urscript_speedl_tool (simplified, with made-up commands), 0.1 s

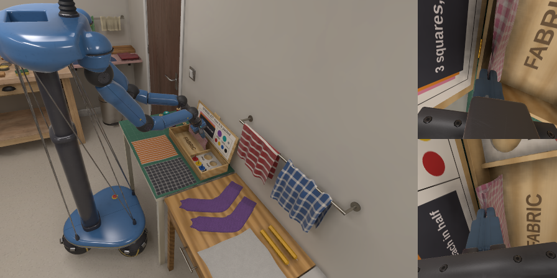R 60 990 1347, 37 91 21, -79 42 -45, 2. L -18 990 1485, 36 91 21, -79 42 -45, 2. Base. Camera 1108, 6 60 80, 99 -10 0

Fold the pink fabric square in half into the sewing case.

right: speedl(in_tool([-0.001, 0.061, 0.007, 0.00, 0.00, 0.00]), a=5)
right: rq_move(255)
left: speedl(in_tool([0.005, 0.060, 0.013, 0.00, 0.00, 0.00]), a=5)
left: rq_move(255)
set_base([0.000, 0.000, 0.00])
